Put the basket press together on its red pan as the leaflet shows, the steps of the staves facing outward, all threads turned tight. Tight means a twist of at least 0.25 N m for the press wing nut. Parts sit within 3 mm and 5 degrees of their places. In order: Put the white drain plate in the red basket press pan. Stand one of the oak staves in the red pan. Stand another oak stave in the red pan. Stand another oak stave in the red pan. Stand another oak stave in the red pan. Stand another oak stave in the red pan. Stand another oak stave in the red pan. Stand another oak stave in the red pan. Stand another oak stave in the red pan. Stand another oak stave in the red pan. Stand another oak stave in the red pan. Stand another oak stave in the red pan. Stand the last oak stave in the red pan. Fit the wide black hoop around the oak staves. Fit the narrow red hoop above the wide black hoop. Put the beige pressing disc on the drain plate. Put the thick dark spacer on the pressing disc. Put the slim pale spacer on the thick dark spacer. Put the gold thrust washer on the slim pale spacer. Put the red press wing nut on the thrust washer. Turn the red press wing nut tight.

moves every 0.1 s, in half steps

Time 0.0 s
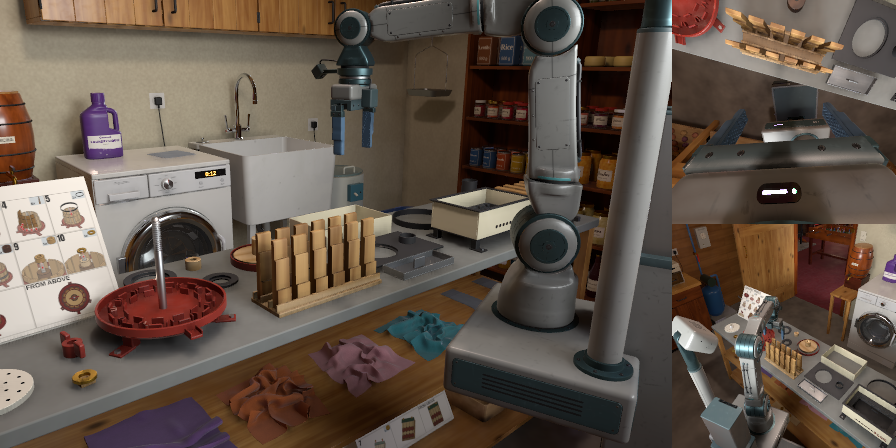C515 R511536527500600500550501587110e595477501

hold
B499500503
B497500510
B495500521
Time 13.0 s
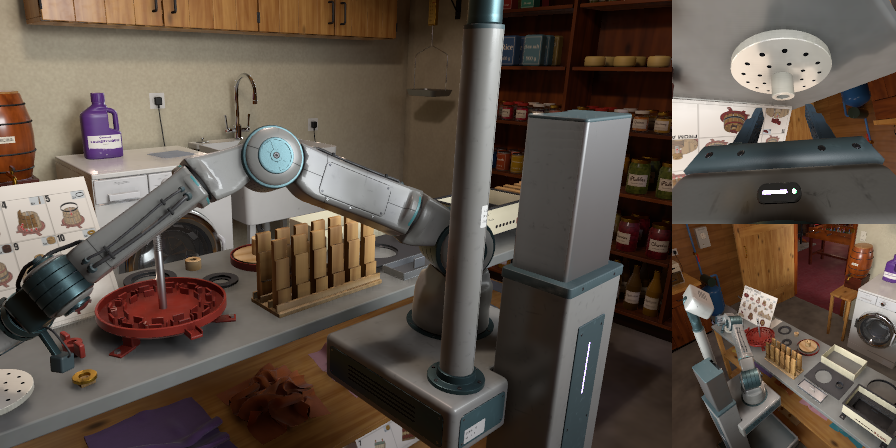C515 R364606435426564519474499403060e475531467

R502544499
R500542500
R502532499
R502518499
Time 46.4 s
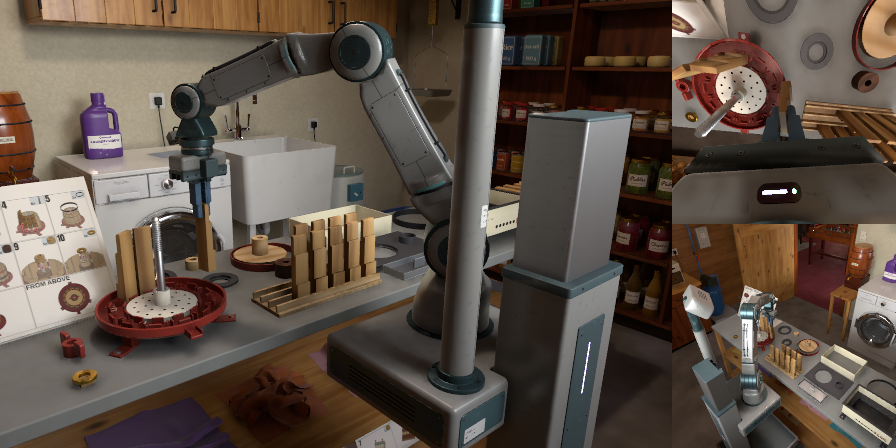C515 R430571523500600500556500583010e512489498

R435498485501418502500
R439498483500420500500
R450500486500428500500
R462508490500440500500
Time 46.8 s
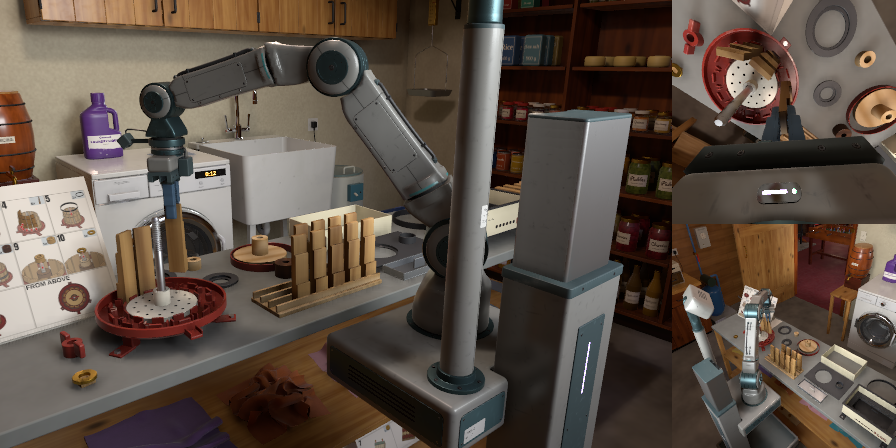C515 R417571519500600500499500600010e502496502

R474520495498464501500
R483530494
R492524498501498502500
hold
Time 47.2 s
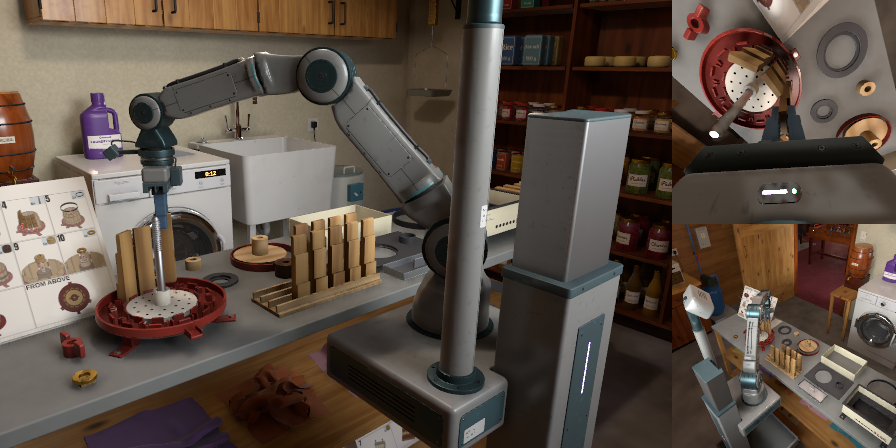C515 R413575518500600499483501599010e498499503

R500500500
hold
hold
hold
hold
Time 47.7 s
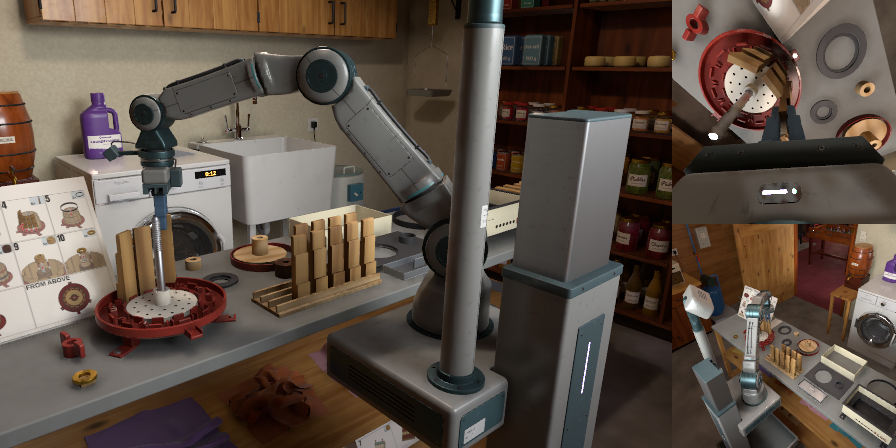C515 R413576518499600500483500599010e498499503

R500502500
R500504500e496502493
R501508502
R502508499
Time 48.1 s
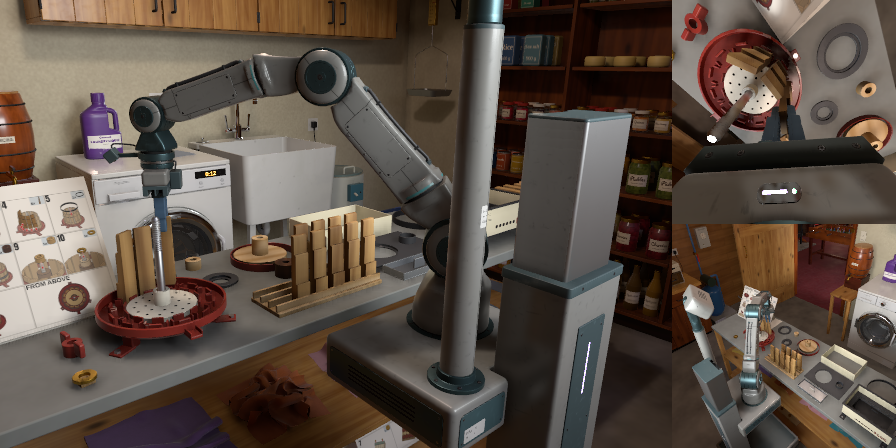C515 R413577518499600500483500599010e498499502

R501508502
R500508500
R500510500
R500510500
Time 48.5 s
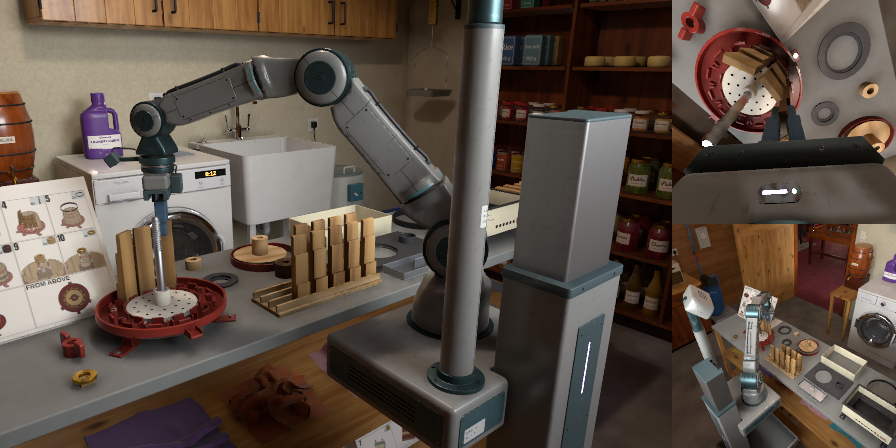C515 R413579518499600500483500599010e497500502

R500510500
R500508500
R502508499
R502506499
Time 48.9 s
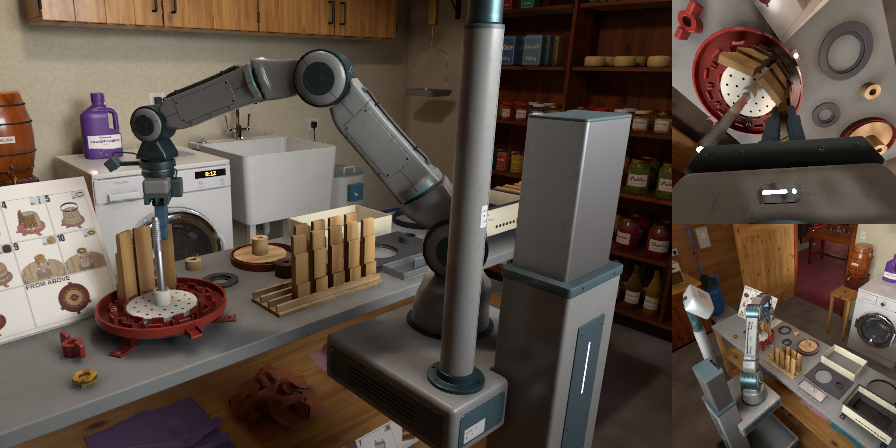C515 R413581518499600500483500599010e497500502

hold
R500500500
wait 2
R500500500499500498510
R500500500499500498507
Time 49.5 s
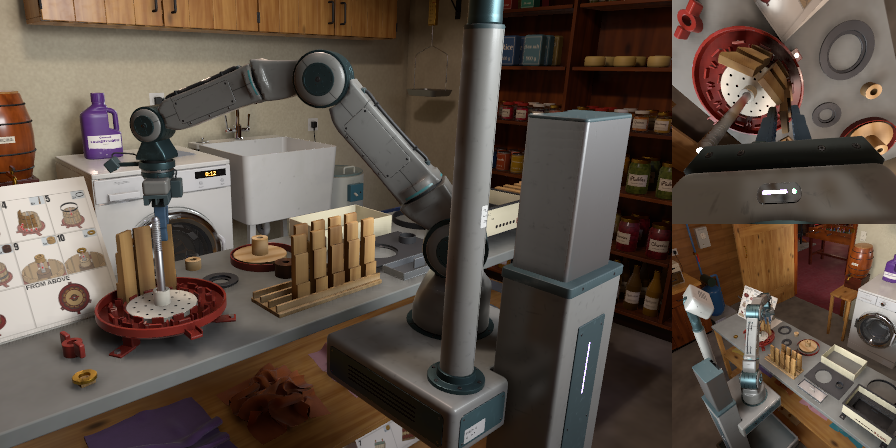C515 R413581518500600499483501599020e497500502

hold
hold
R500494500
R500484500
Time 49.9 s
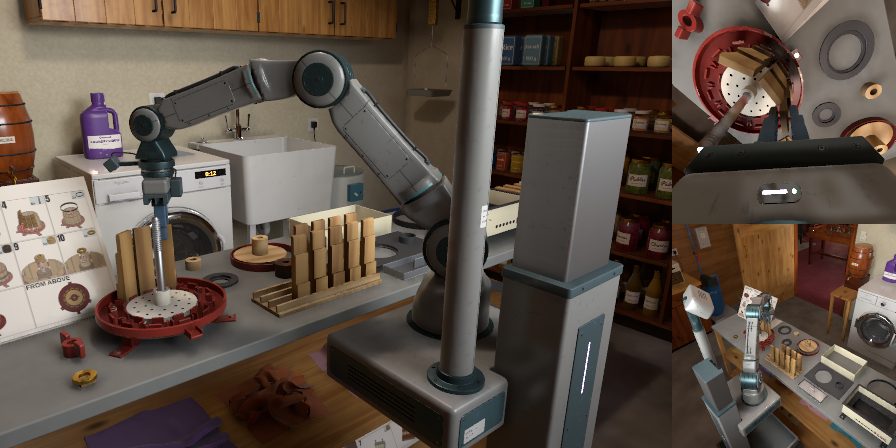C515 R413581518500600499483501599017e497500502

R503464501
R504440500
R514432501500508500500
R534442503500524500500
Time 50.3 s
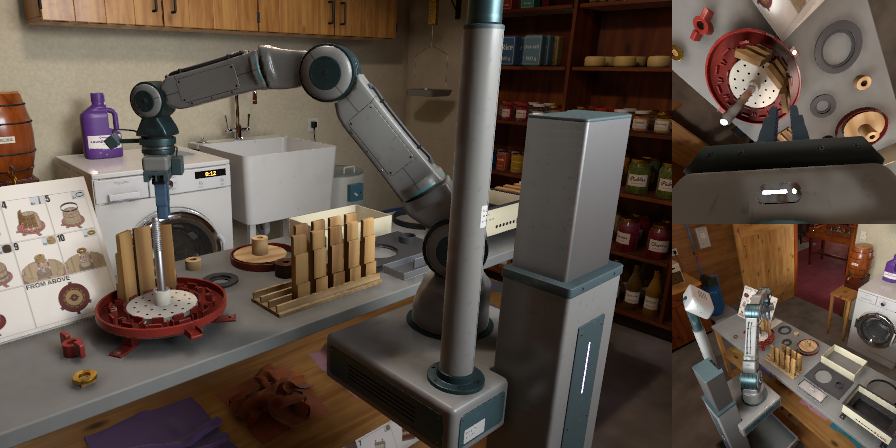C515 R415568518500600499488501599017e500498502

R550464503500544500500
R553486503500564500500
R558502503500576500500
R565512504500578500500
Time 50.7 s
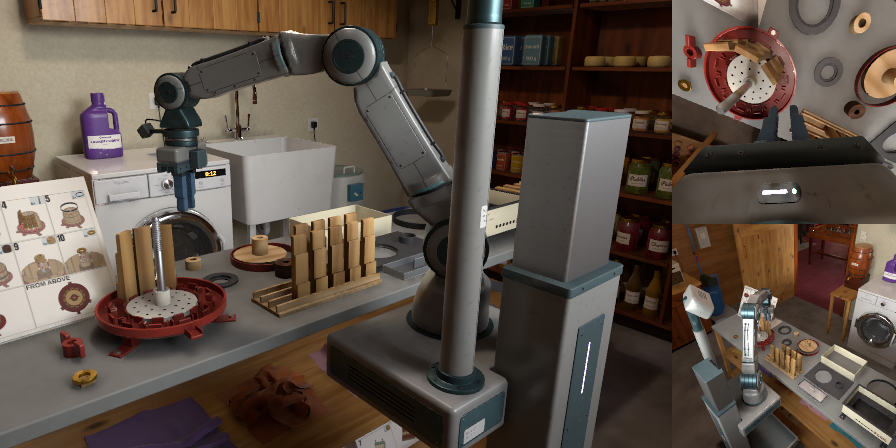C515 R426566519500600500530500595017e510490499

R573512506500578500500
R573514506500580500500
R573514506500580500500
R573514506500578500500
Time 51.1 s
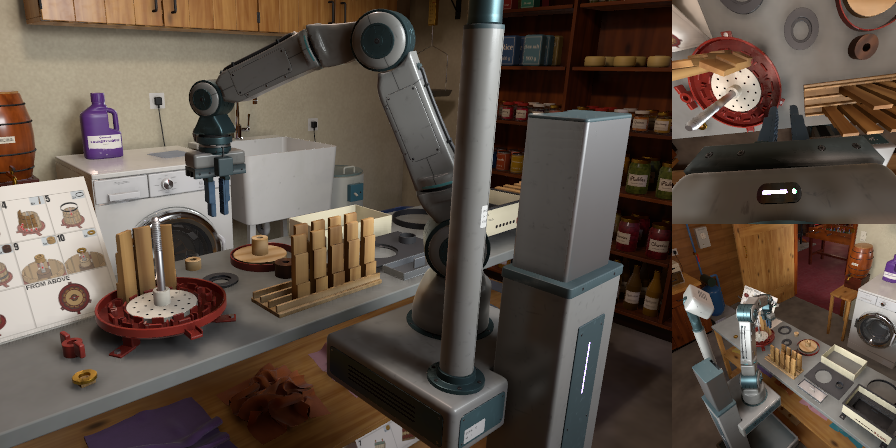C515 R443569520499600500583501556017e522484495

R575512505500578500500
R575512505500578500500
R573514506500578500500
R573514506497580499500
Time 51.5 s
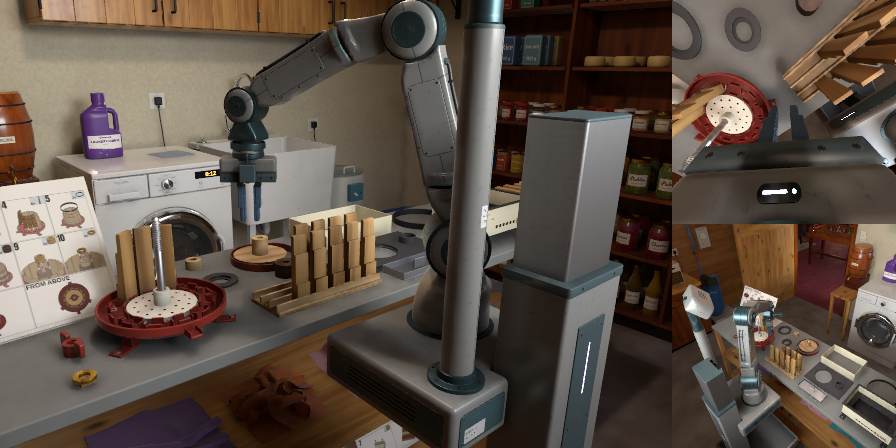C515 R460572521499600500600501499017e535480493

R572514504497580499500
R573514506500578500500
R570512505502576499500
R565510504500570500500
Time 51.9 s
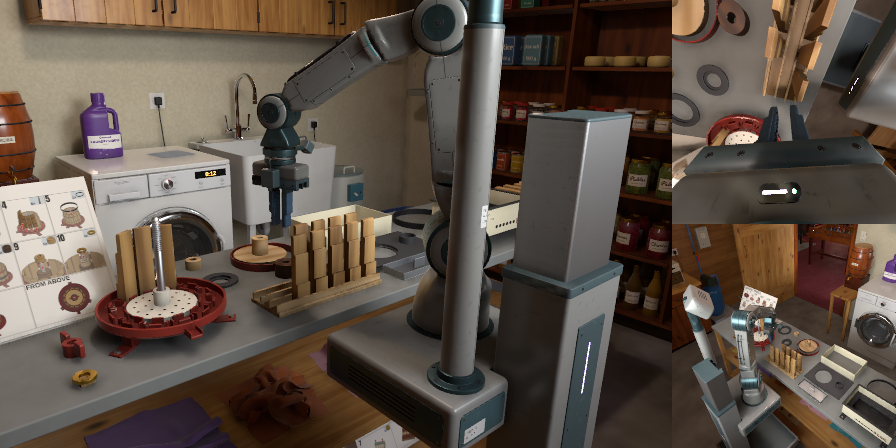C515 R473575522499600500586501449017e547478493

R553510503500556500500
R537508504500540500500
R522504501499524498500
R512502500499512498500
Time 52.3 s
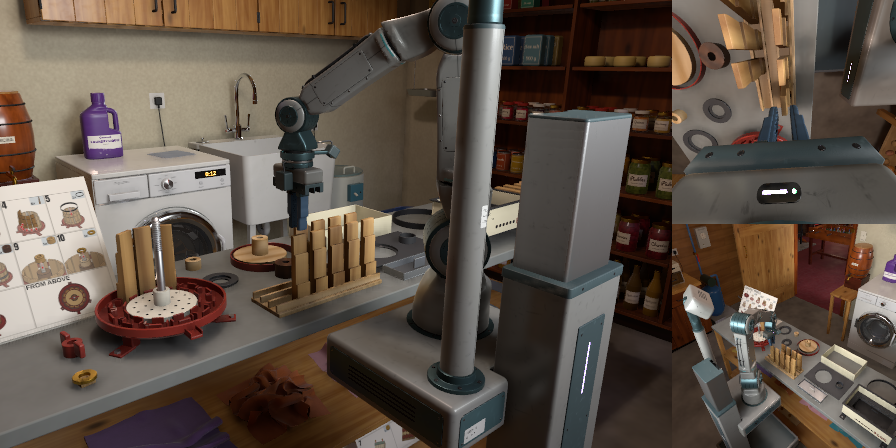C515 R482577523499600500565500424017e554477492

R505500501500506500500
hold
R500500500
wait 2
R500512500500500500514
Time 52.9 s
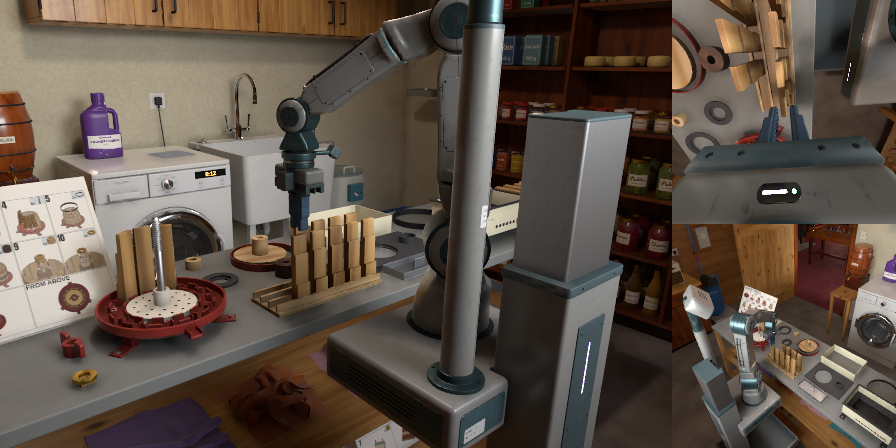C515 R483577523499600500563500423017e555477492

R498526501
R498542501
R500550500
R500536500
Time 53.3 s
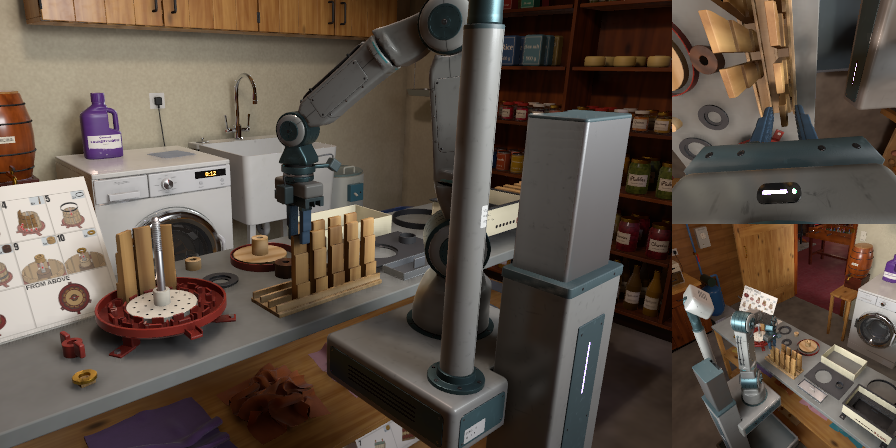C515 R482585523499600500563500423031e549477493

R500518500
hold
R500502500
hold
hold
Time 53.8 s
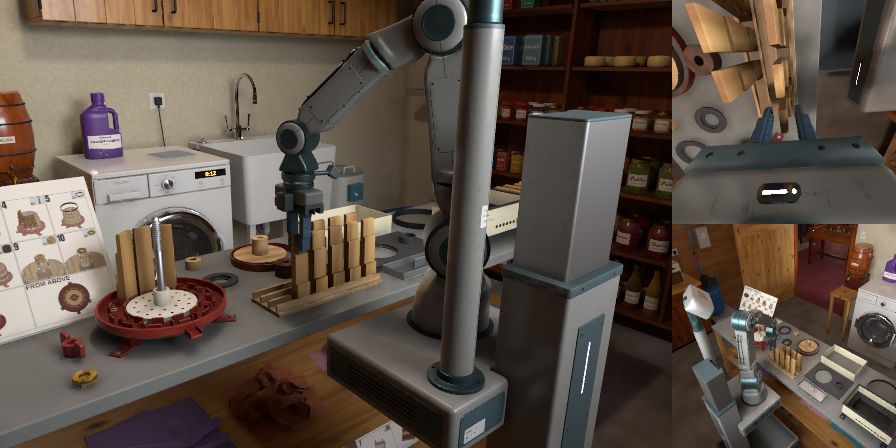C515 R482588523499600500563500423031e548478493

R500500500500500500470
hold
hold
hold
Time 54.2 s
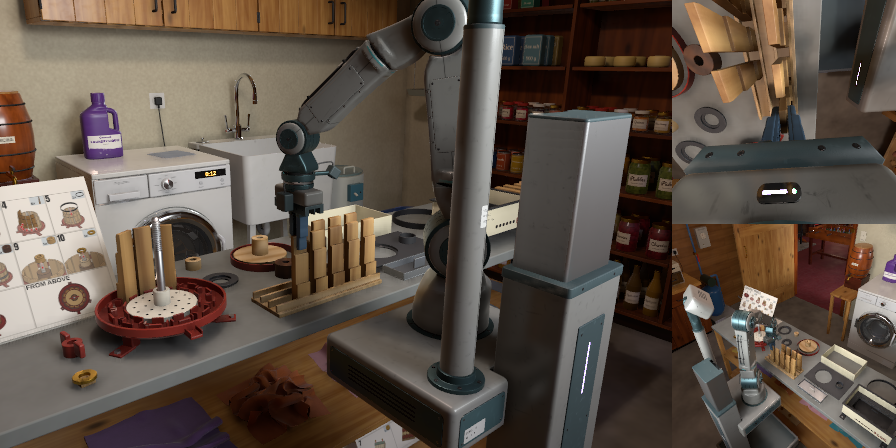C515 R482588523499600500563500423010e548478493

R501498502
R501486502
R500472500
R492448498
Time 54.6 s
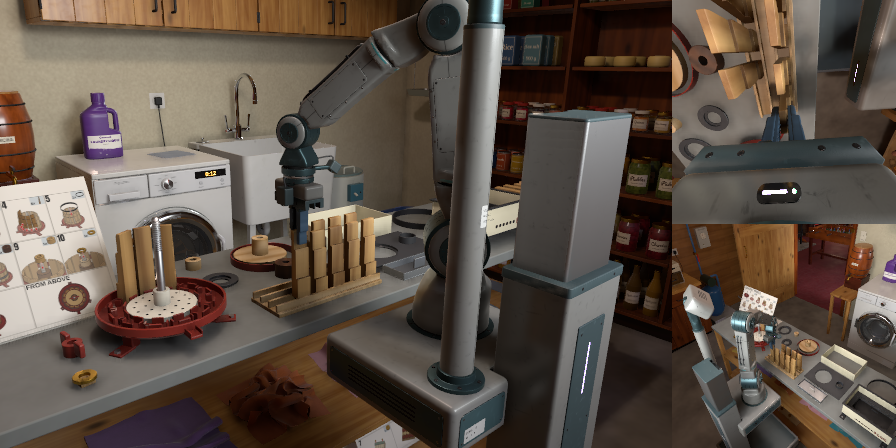C515 R483585523499600500563500423010e550477493

R482430497500494500500
R467438496502472499500
R453460495502448499500
R439482494499430498500
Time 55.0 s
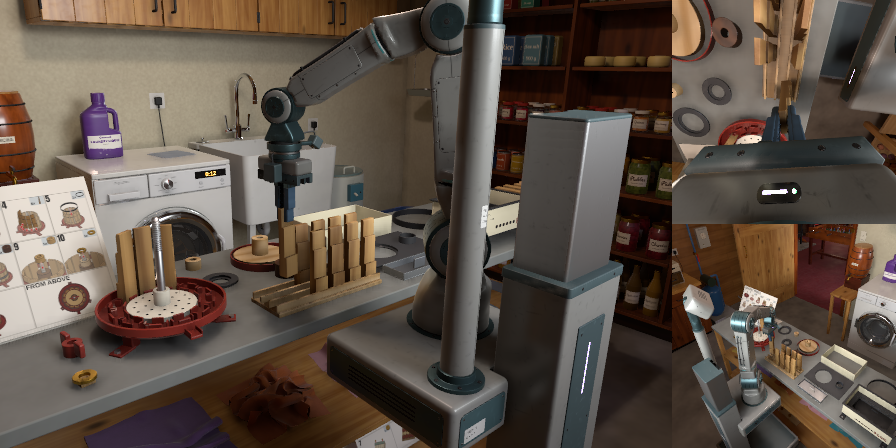C515 R476572522499600501578501437010e551477492

R429492493499420498500
R421498493500418500500
R419498492500418500500
R419498492500416500500e432516499
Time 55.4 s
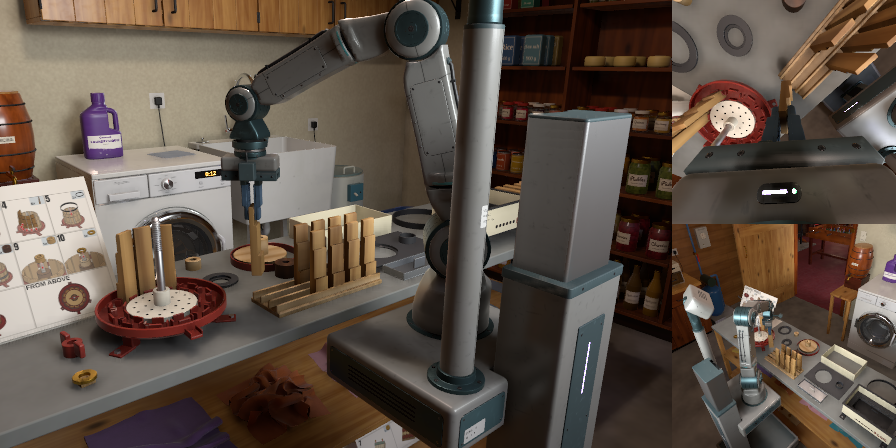C515 R459571520500600500600500494010e536480493

R419498492498416501500
R419498492498416501500
R418498495501418502500
R419498492501416502500
